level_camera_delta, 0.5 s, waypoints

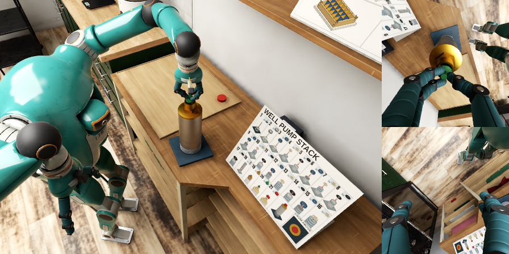R -277 595 283, 0 100 -1, 10 1 99, 126, tips 0 -75 146, 12 74 147, -12 74 147. L -9 606 683, 1 98 20, -100 2 -5, 0, tips 0 10 145, 12 -10 147, -12 -4 145. Base. Camera 1730, 0 75 66, 100 1 0

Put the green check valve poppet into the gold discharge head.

R500500500 L501508497500500500499t500497499i500507497m500501500 B500500500
